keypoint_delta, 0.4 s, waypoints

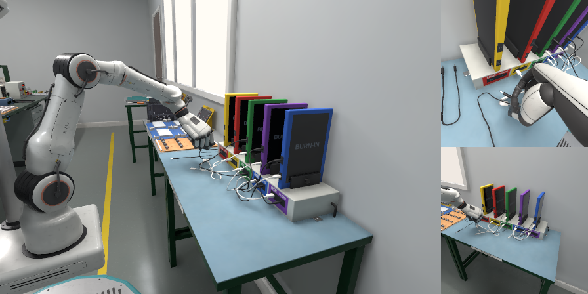R -78 379 1144, 6 95 31, 86 11 -50, 0, tips 24 56 155, 27 74 157, 9 64 89, -15 61 80, -31 59 73. Base. Camera 452, 1 30 95, 100 -2 0

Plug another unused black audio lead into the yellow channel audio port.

R521501461523499498515500489t503512494i502489493m500500500r500500500l501500501 B500500500
